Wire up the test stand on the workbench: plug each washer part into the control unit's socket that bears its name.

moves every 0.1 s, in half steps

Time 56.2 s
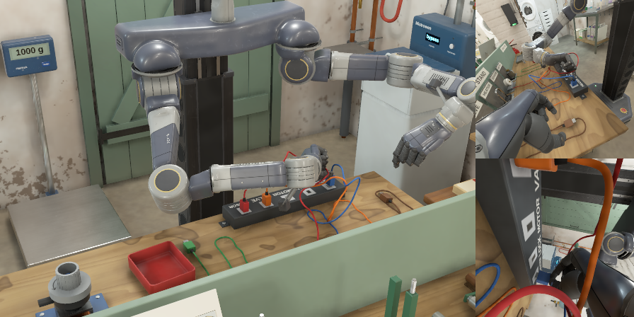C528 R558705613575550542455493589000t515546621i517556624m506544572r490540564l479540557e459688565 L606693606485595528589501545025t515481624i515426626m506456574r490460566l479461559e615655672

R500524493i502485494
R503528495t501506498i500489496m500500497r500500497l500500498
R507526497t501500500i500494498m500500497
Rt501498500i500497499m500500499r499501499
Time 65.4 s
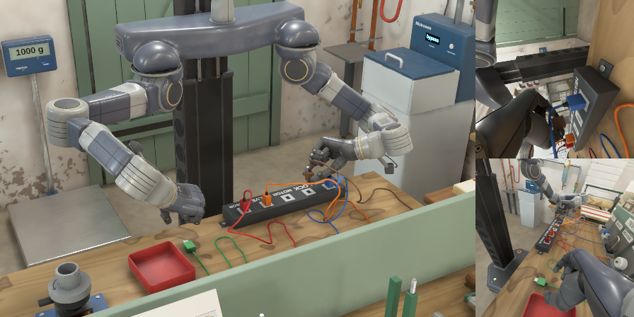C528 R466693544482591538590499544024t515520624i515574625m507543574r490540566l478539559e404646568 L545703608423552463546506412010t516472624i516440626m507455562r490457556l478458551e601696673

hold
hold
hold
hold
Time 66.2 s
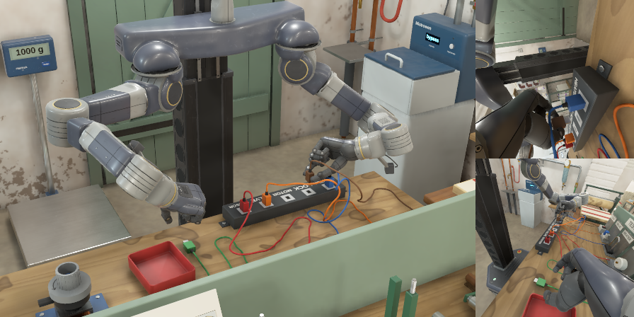C528 R466693544482591538590499544024t515520624i515574625m507543574r490540566l478539559e404646568 L546703608423552463546505412010t516472624i516440626m507455562r490457556l478458551e601696674

hold
L499500502
hold
hold
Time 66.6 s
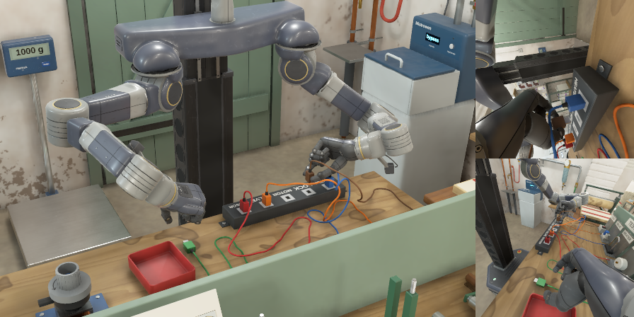C528 R466693544482591538590499544024t515520624i515574625m507543574r490540566l478539559e404646568 L546703608423552463546505412010t516472624i516440626m507455562r490457556l478458551e601696674

hold
L500508500
L500518500499498502500
L502518501
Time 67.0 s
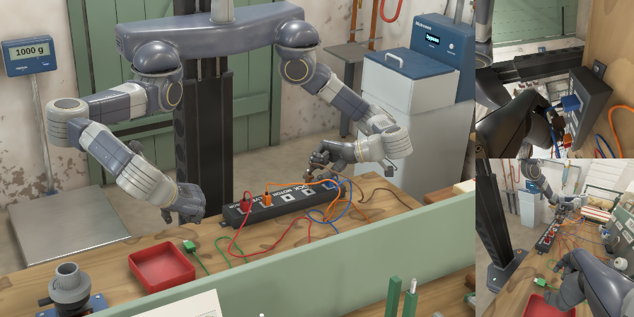C528 R466693544482591538590499544024t515520624i515574625m507543574r490540566l478539559e404646568 L546705608423551462547505412010t516472624i516440626m507455562r490457556l478458551e600697674

L501516503
L501512503
L499510502
L499508502502500501500
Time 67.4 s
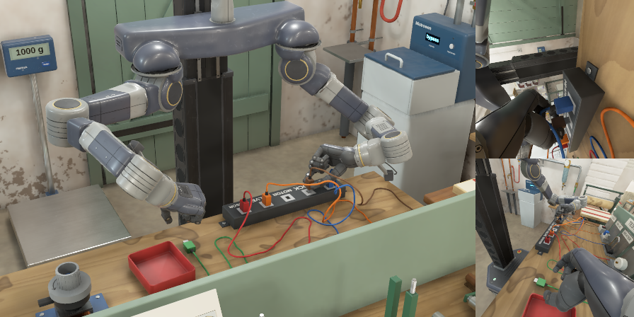C528 R466693544482591538590499544024t515520624i515574625m507543574r490540566l478539559e404646568 L546708608423551462547506412010t516472624i516440626m507455562r490457556l478458551e599699675

L500508500503500502500
L503510499506500501500t501484496i502517494
L503512499510500504500t502482495i503520493
L502514497510500504500t503479494i504523491
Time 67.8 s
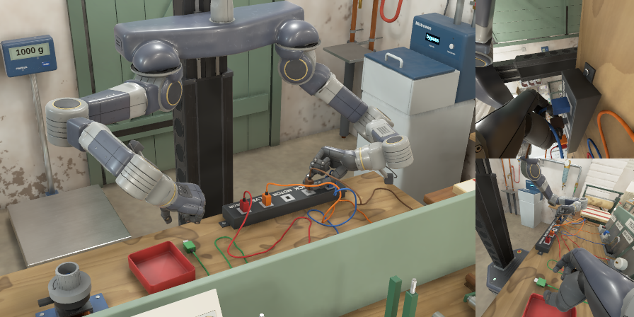C528 R466693544482591538590499544024t515520624i515574625m507543574r490540566l478539559e404646568 L546709608421551465547511412008t512470624i515439626m507455562r490457556l478458551e599699674

L502514497508500502500t504477492i505526489
Lt506475491i506529487
Lt507473490i506532485
hold
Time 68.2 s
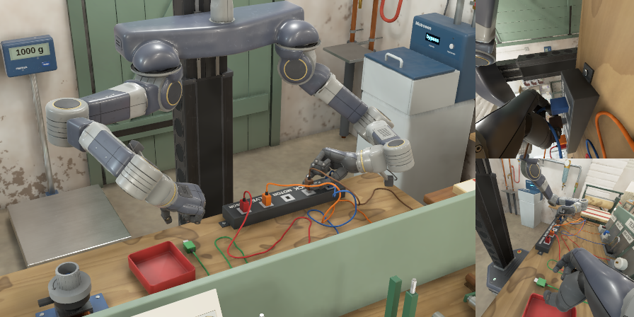C528 R466693544482591538590499544024t515520624i515574625m507543574r490540566l478539559e404646568 L546710607421551466546514412007t511469623i515438626m507455562r490457556l478458551e598699673

hold
L500508500501490498500t507473490e499502513
L499508502501484498500
L499508502500484500500
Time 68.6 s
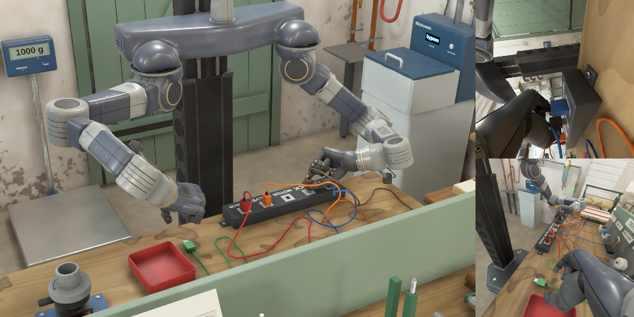C528 R466693544482591538590499544024t515520624i515574625m507543574r490540566l478539559e404646568 L546710608423551462551514415007t510468623i516438626m507455562r490457556l478458551e598700676

L500508500500488500500
L501504498500502500500
L502502497499518497500
L502502497498526499500e517476454
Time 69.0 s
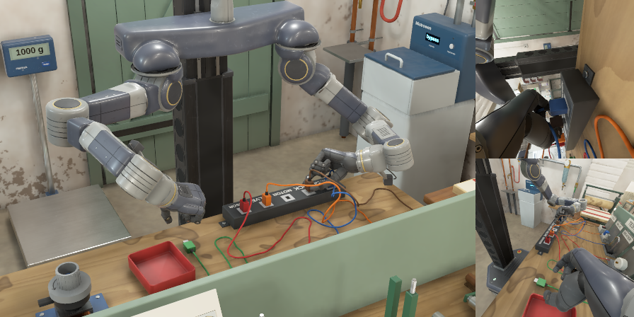C528 R466693544482591538590499544024t515520624i515574625m507543574r490540566l478539559e404646568 L546710607421551466547514413007t512469624i516438627m507455562r490457556l478458551e598700674

L502502497500526500500e520468456
L502504497500518500500e519468465
L501504498500510500500
L499502502500496500500e505494503
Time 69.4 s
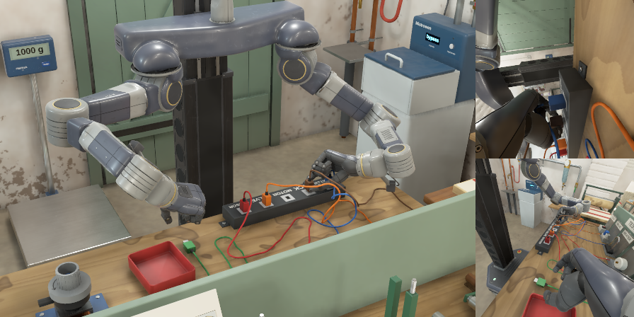C528 R466693544482591538590499544024t515520624i515574625m507543574r490540566l478539559e404646568 L546710607418551474538515409006t513468623i516438627m507455562r490457556l478458551e602694668

L498502503499486497500
L500504504499486497500
L500504504500490500500
L499502502500494500500
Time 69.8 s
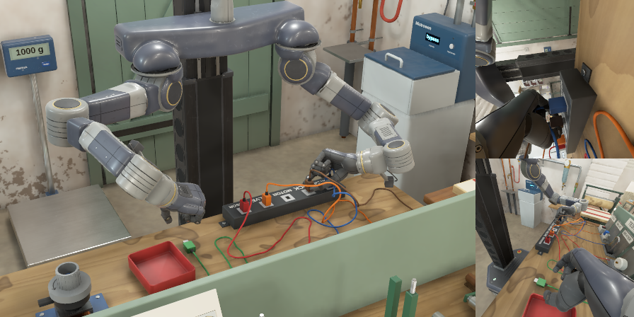C528 R466693544482591538590499544024t515520624i515574625m507543574r490540566l478539559e404646568 L546710607421551467546514412007t512468623i516438627m507455562r490457556l478458551e601695673

hold
hold
L498500503495500497500
L499496506490500494500t504480494i504526490m500500502r500501502l500501501
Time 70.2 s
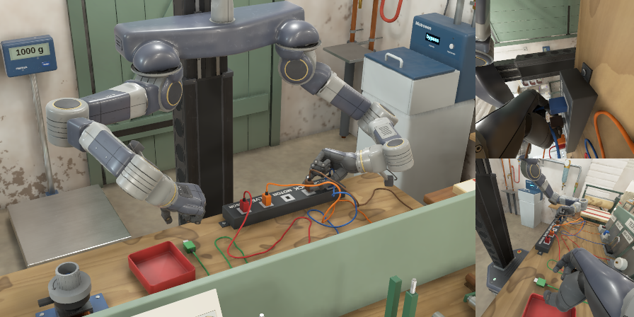C528 R466693544482591538590499544024t515520624i515574625m507543574r490540566l478539559e404646568 L546710607421551465547512412007t513468623i516438627m507455562r490457556l478458551e601696674

L499496506491500495500t503495499i501508497m500501507r500502506l501502505
Lt502504501i500495499m500501510r500501506
Lt501505500i499493499r500502507l501501506
Lt501504500i499493499m499500505r500501505l500501504
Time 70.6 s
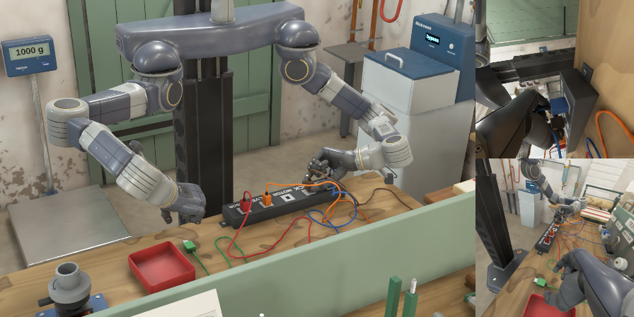C528 R466693544482591538590499544024t515520624i515574625m507543574r490540566l478539559e404646568 L546710608422552464547508412014t515474624i515433625m507456572r490460564l479461558e601696675

Lt501503500i499497500r500501503
L499498502l500500501
L499488502i500501500r500500501
L500476500498502499500
